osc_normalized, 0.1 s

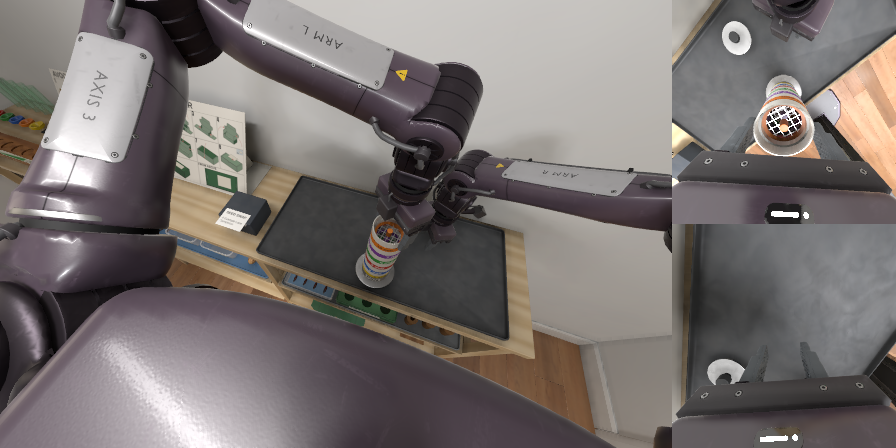R 523 -118 69, 0 0 -100, -91 -42 0, 46. L 402 -2 252, -1 0 -100, -71 -71 0, 80. Base. Camera 122 24 672, 50 19 -84, 35 -94 0

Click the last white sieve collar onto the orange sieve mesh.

[-0.002, 0.000, 0.001, 0.000, 0.000, 0.000, 0.17, -0.008, 0.003, -0.024, 0.000, 0.000, 0.000, -0.29, 0.000, 0.000, 0.000]
